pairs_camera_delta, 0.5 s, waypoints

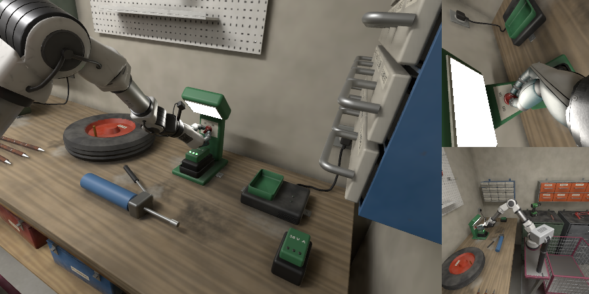R -60 -62 937, 35 -31 89, 56 83 7, 11, tips 15 35 124, 21 60 126, 5 62 125, -12 55 122. Camera 549, 7 -88 -47

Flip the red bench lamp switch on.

position x=-29 y=+9 z=-63 rotation rx=+0.0 ry=+0.1 rz=-0.1 grip=+46 thumb thumb_x=+0 thumb_y=-25 thumb_z=+0 index index_x=+0 index_y=+24 index_z=-1 middle middle_x=-1 middle_y=+21 middle_z=+0 ring ring_x=+0 ring_y=+28 ring_z=+0
